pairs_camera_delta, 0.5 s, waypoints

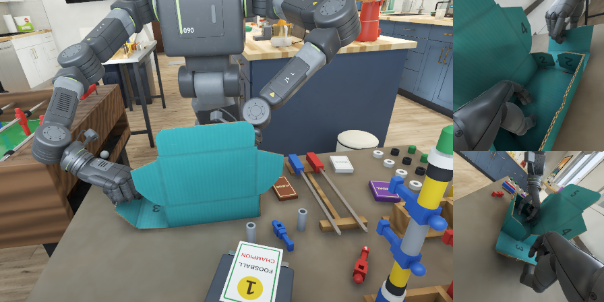R -226 127 656, 30 87 38, 94 -20 -27, 5, tips 17 30 105, 19 57 102, 7 44 69, -10 41 62, -21 40 55. L -4 117 687, -9 85 52, 45 -43 78, 26, tips 16 -31 122, 23 -70 125, 6 -74 123, -10 -40 61, -21 -39 55. Base. Camera 450, -5 -87 -48

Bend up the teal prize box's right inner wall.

R: position x=-5 y=+2 z=+2 rotation rx=-0.3 ry=-2.3 rz=-1.2 grip=-5 thumb thumb_x=+1 thumb_y=+8 thumb_z=-3 index index_x=-1 index_y=-1 index_z=+1 middle middle_x=+0 middle_y=+0 middle_z=-5 ring ring_x=+0 ring_y=+2 ring_z=-5 little little_x=+0 little_y=+1 little_z=-3 | L: position x=+2 y=+5 z=+9 rotation rx=+1.3 ry=+0.1 rz=-0.3 grip=+11 thumb thumb_x=-1 thumb_y=+9 thumb_z=+2 index index_x=+0 index_y=-3 index_z=+0 middle middle_x=+1 middle_y=-1 middle_z=+2 ring ring_x=-1 ring_y=-1 ring_z=+1 little little_x=+0 little_y=+0 little_z=+2 | base forward=+0 left=+0 turn_left=+0.0
